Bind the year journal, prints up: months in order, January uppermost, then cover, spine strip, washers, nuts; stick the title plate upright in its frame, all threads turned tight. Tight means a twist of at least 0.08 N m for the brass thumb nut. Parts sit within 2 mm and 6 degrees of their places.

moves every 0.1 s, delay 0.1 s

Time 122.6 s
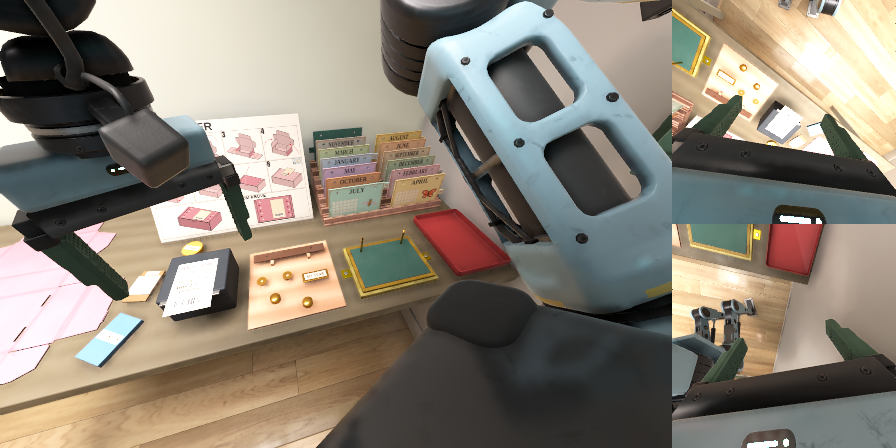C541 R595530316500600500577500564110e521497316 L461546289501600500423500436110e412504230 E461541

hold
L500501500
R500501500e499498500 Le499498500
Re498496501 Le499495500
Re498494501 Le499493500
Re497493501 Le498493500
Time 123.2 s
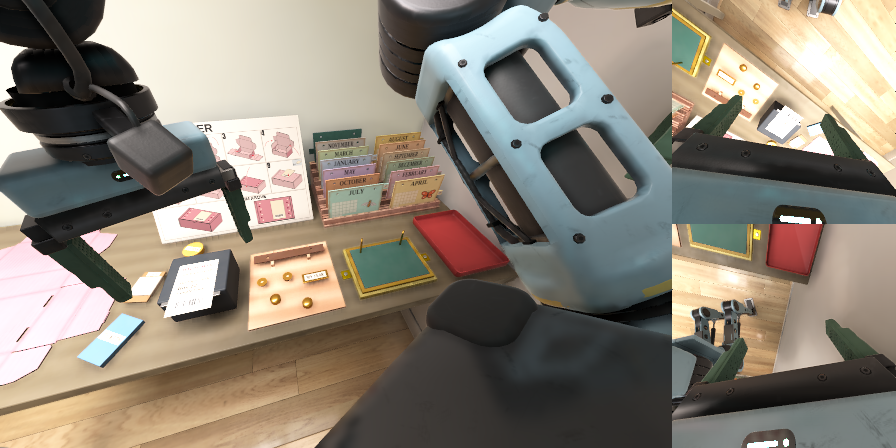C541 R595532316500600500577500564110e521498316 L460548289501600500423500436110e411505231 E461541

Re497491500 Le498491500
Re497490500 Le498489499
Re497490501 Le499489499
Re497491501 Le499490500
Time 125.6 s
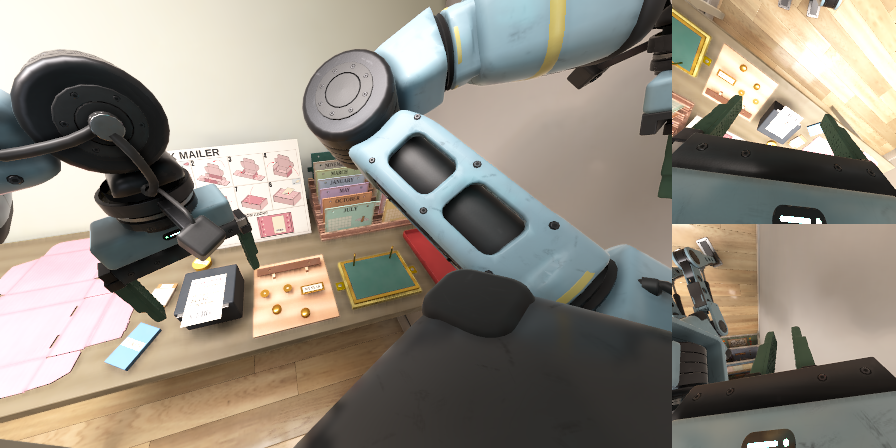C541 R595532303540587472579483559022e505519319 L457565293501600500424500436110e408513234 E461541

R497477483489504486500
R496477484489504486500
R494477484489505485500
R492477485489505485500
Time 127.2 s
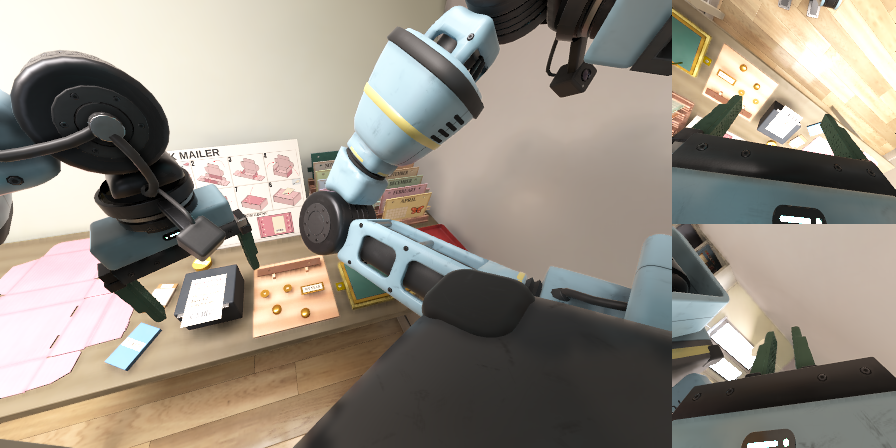C541 R574495282564506423571457556022e500558318 L457565293501600500424500436110e407513234 E461541

R499499500499500499500
R500500500
hold
hold
B501501496
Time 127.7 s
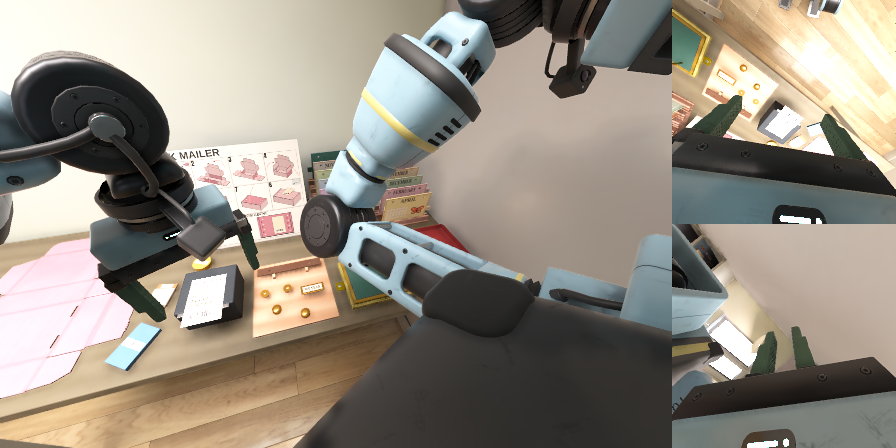C541 R574495282564504423570456556022e501559318 L457565293501600500424500436110e407513234 E461541

B502503490
B504505482
B506507474
B508508467
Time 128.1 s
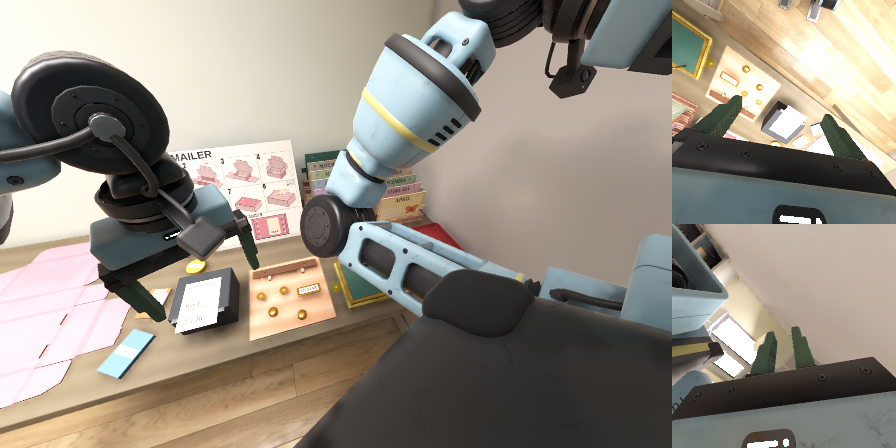C541 R574495282564504423570457556022e500559318 L457565293501600500424500436110e408513233 E461541

B509510461
B510512454
B512513447
B514515442
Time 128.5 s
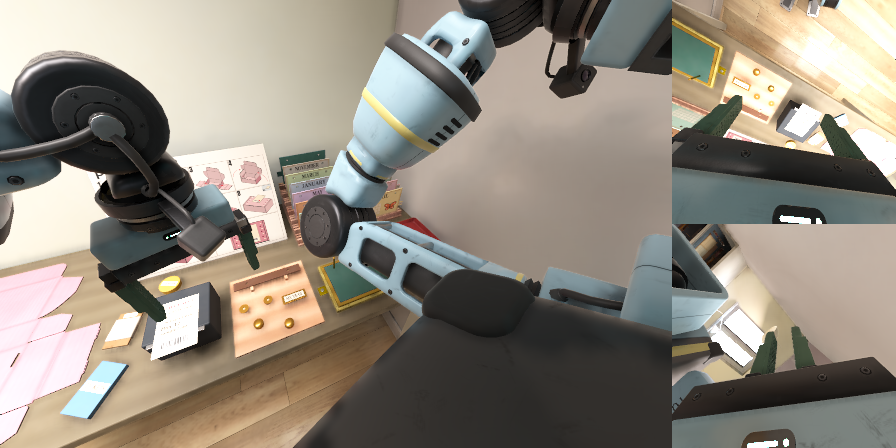C541 R574495282564504423570457556022e499559317 L457565293501600500424500436110e408513232 E461541

B515516437
B516517432
B517518428
B518519424
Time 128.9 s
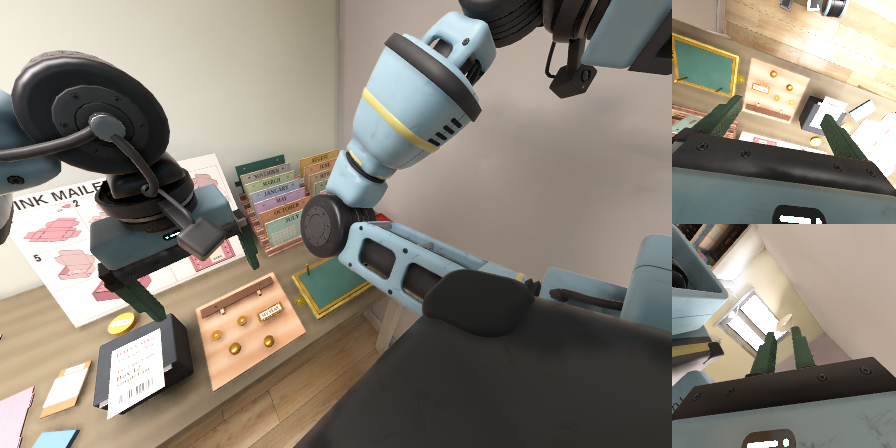C541 R574495282564504423570457556022e499559317 L457565293501600500424500436110e408513231 E461541

B518519422
B519520419
B520520418
B520521417
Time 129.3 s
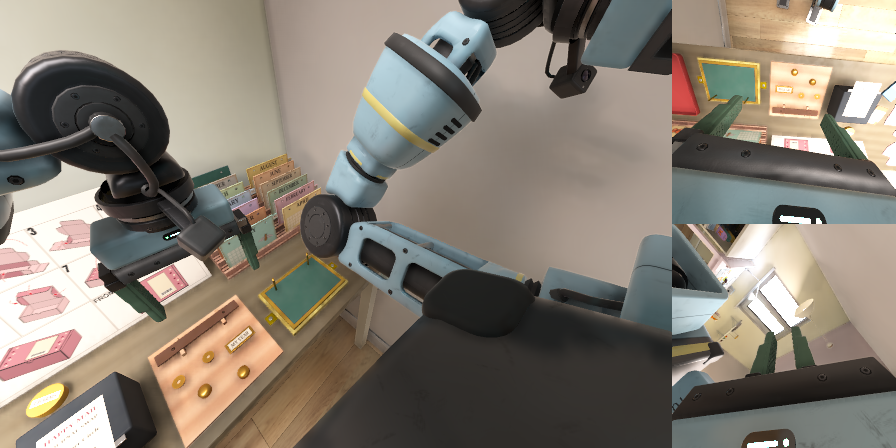C541 R574495282564504423570457556022e501559318 L457565293501600499424500436110e407513234 E461541

B520521417
B520520417
B519520418
B519520420
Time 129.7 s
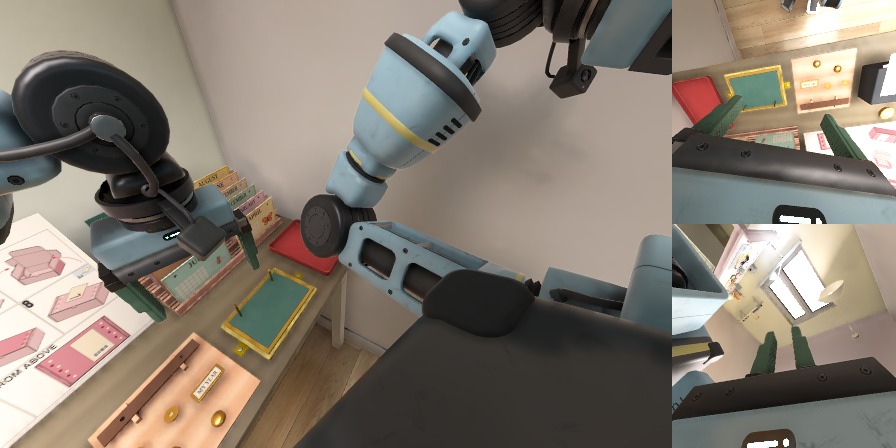C541 R574495282564504423570456556022e499559317 L457565293501600499424500436110e408513231 E461541

B518519422
B518518425
B517518429
B515517434
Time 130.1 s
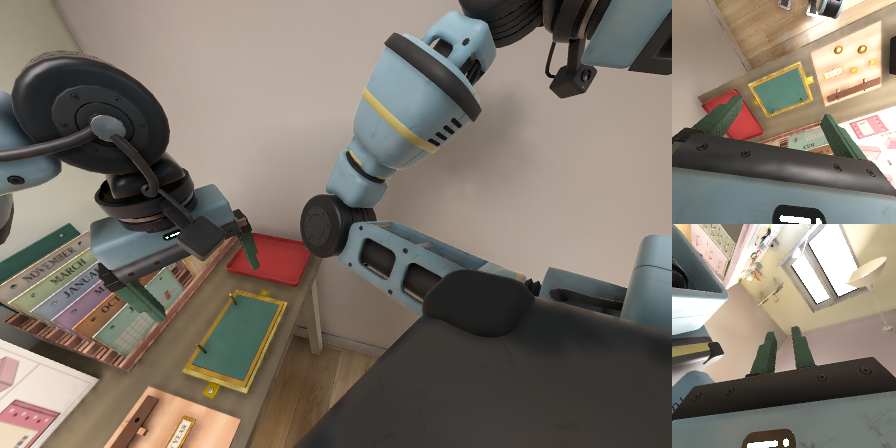C541 R574495282564504423570456556022e499559317 L457565293501600499424500436110e408513231 E461541

B514515438
B513514444
B512513450
B510511456
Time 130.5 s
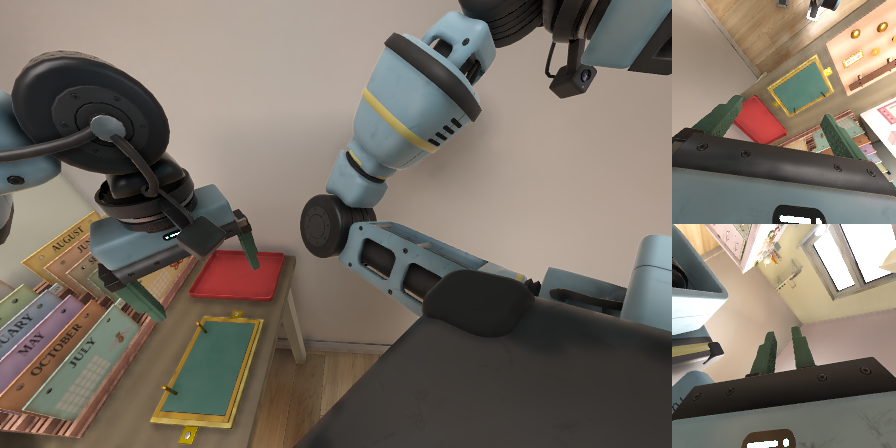C541 R574495282564504423570457556022e499559317 L457565293501600499424500436110e408513232 E461541

B508509463
B507508470
B505506477
B504504484
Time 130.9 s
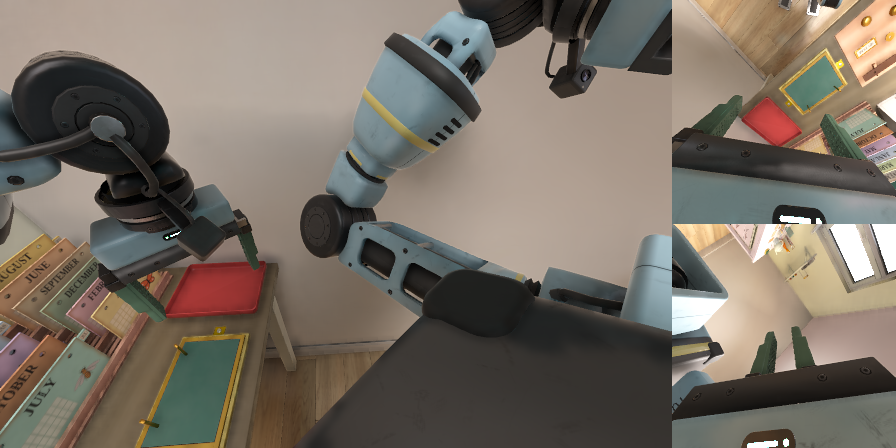C541 R574495282564504423570457556022e500559318 L457565293500600499424500436110e408513233 E461541

B502502491
hold
hold
hold
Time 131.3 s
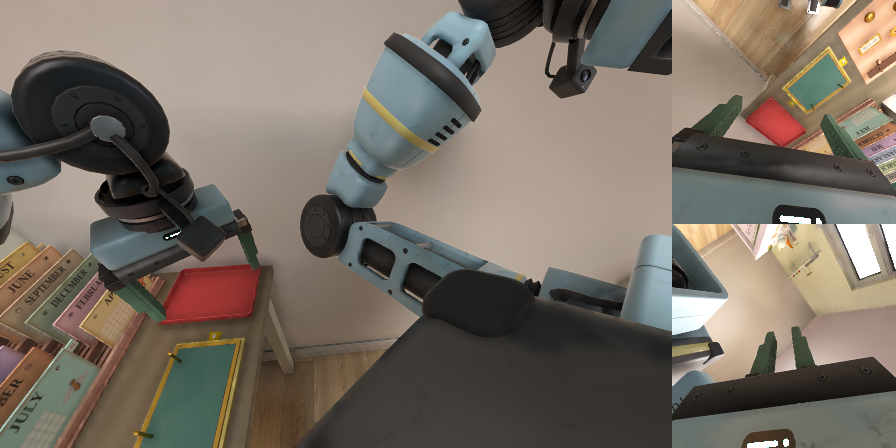C541 R574495282564504423570457556022e501559318 L457565293501600500424500436110e407513234 E461541

hold
hold
E507501
E529503
E561506
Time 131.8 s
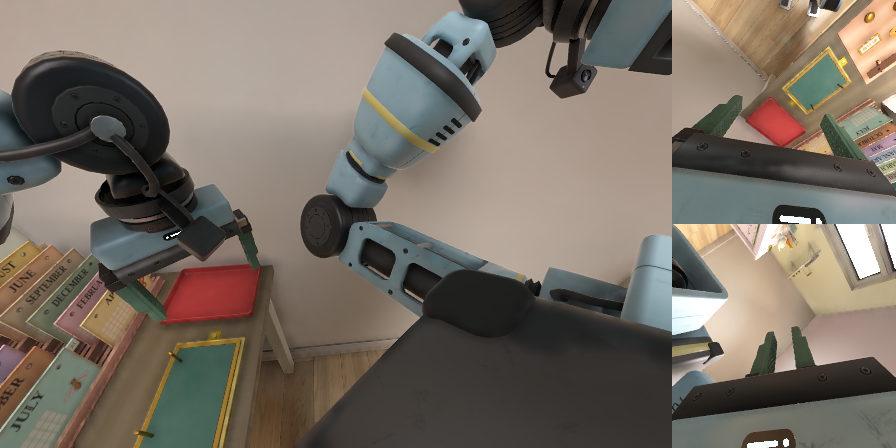C541 R574495282563504423571457556022e501559318 L458565293501600500423500436110e407513235 E461541

E594509
E622511
E638513
E642513
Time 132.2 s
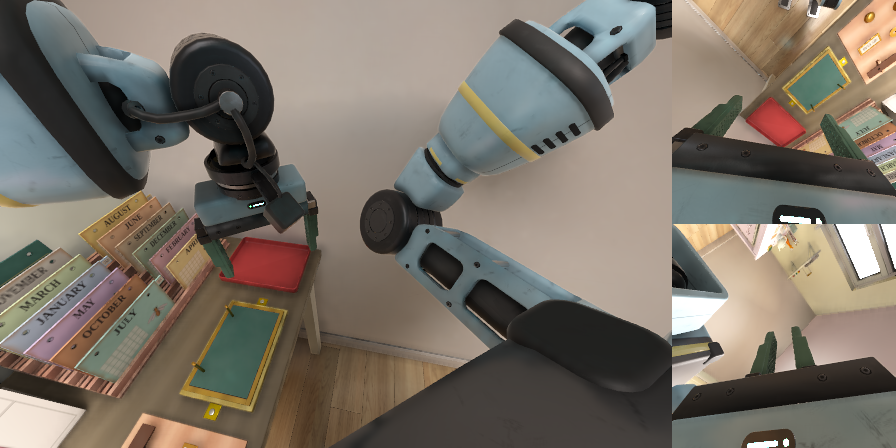C544 R589494248527504404587457523022e537558310 L487564305500600499404500472110e418512272 E485544

E632512
E610510
E576507
hold
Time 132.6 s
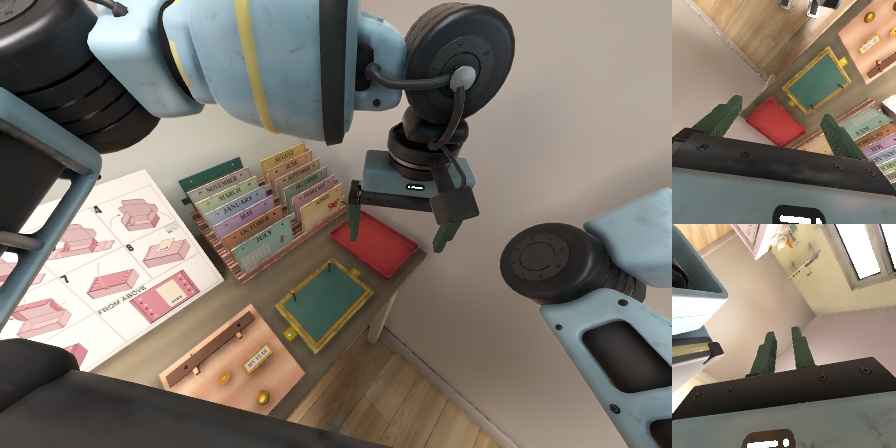C546 R587493203477504403587456478022e571557283 L526563303500600499403500522110e449511307 E514546

hold
hold
hold
hold
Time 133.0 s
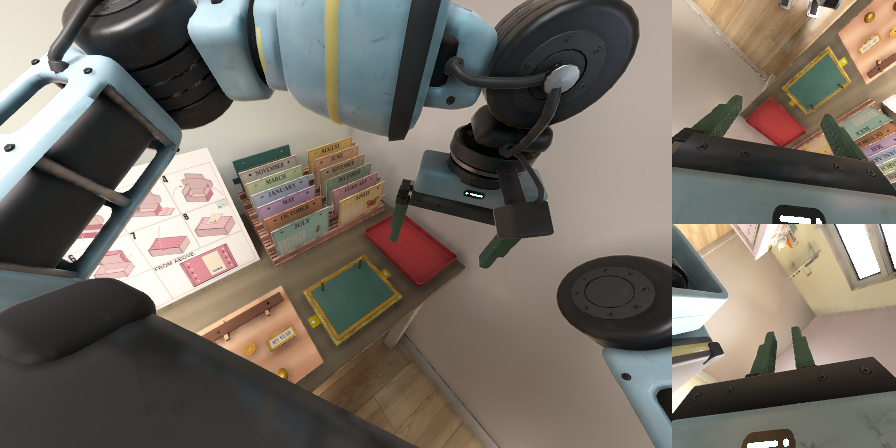C547 R582493191463504407583457465022e578557273 L536563299500600499407500536110e460511314 E522547

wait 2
R498495503498501501500 L500500501500499500460
R496489508495502502500 L499500502500498500460
R493480515492504504500 L498501505499496499460
R490472521488506506500 L497501507499494498460
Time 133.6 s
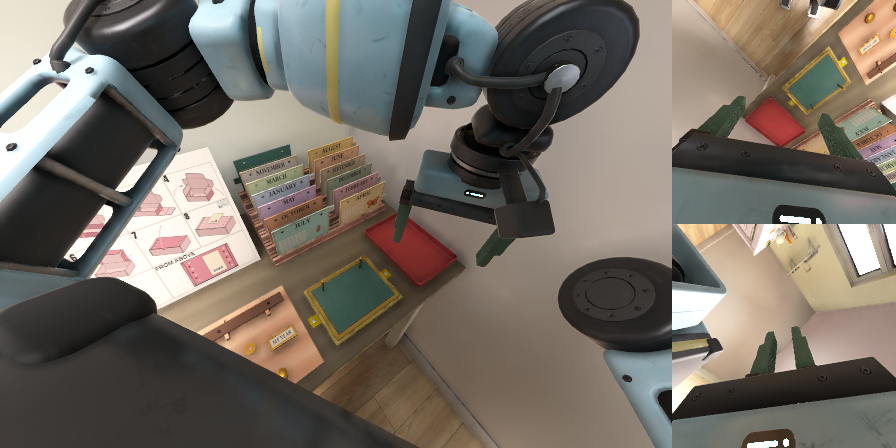C547 R581490193462500408583456466022e579558272 L536563299500600499406500535094e460511314 E522547

R488466526485508507500 L496502510499492498460
R487464528484508507500 L496502512498490498460
R487464529484508507500e504503498 L495502515497487497471
R487464530484508507500 L494502517497485496500
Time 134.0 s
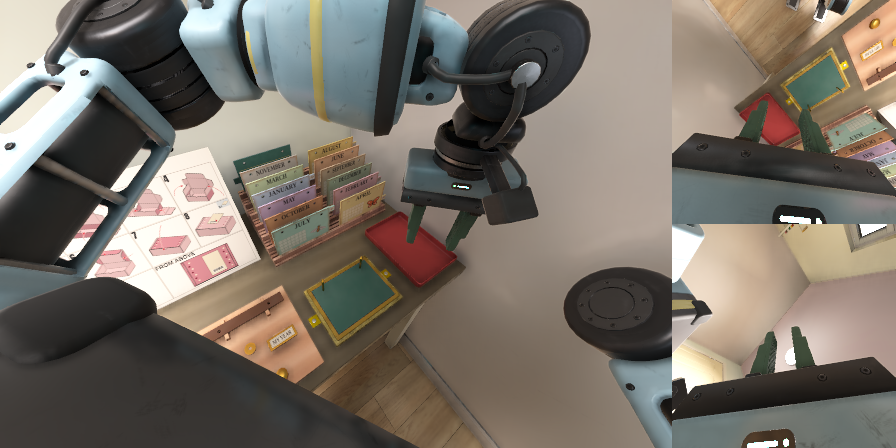C547 R576477203454478414584457466022e582560271 L534564303503600497403504523037e456512316 E522547

R487464532484509507500 L493502519498484496500
R487465534484509508500 L493502520498483496500
R488467536484509508500 L493503521497482496500
R487469539484509507500 L493503522497481496500e483502503
